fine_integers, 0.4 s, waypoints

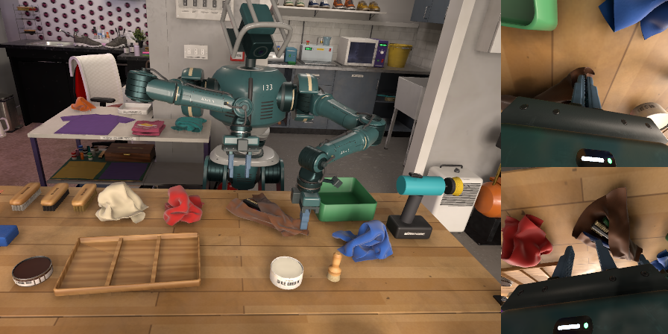R 371 -32 118, 26 0 -96, -16 99 -5, 41. L 517 160 33, -1 0 -100, 100 0 -1, 3. Base. Camera 1350 -55 604, -90 5 -43, 3 100 6
37127,-3183,11808,-2362,28647,-383,4053,51686,16001,3319,-22181,-22157,93,298,0,0,0

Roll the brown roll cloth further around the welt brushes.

36403,-1723,10628,-2879,29162,-383,4053,51686,16003,3315,-22182,-22154,93,0,3,-21,-1
